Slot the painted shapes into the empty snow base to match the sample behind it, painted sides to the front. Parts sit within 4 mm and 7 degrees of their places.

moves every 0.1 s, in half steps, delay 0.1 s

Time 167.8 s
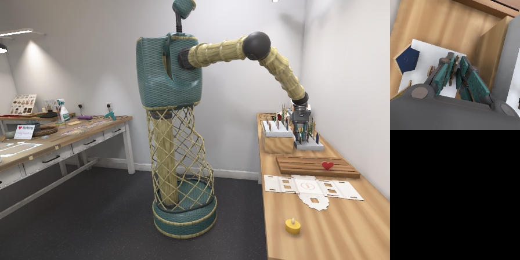C516 R642593522489590459403499524016e567475486

R498458501
R498438501
R500418500
R498406501
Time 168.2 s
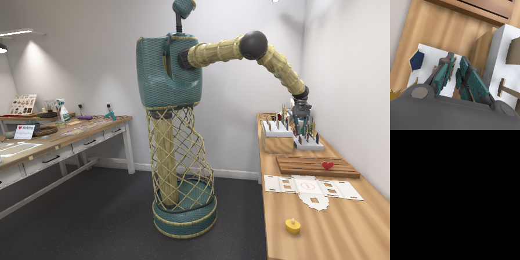C516 R642584522489591459403499524016e563475484

R498400501
R498400501
R498400501
R498400501
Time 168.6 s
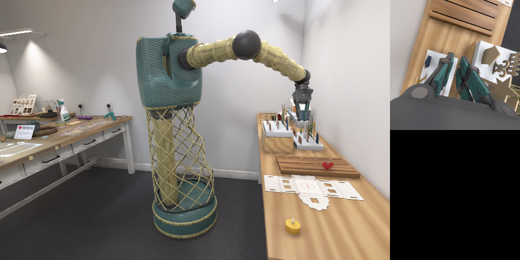C516 R642562522490591459403500524016e555475479

R496402505
R490408510498500501540
R478420521498502501540
R465432536498502501540
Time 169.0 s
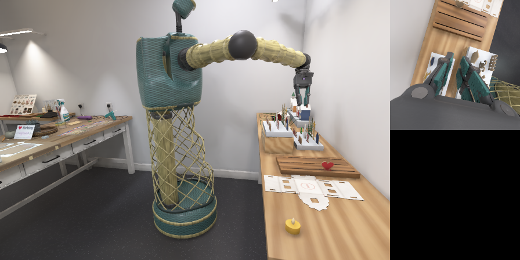C516 R641542523490591459403500524028e550475477

R451446552498500501531
R440456563
R433462568
R433464568
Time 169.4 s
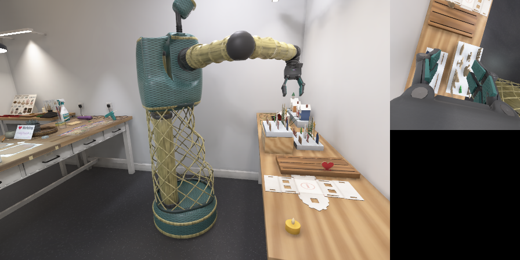C516 R628530535490590458403500524070e547475476

R440468563
R448474554
R460482540
R473488528
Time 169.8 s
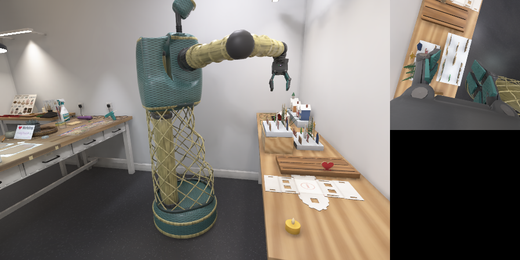C516 R617525546490590458403500524070e548475476

R486494515
hold
hold
R498498501
hold
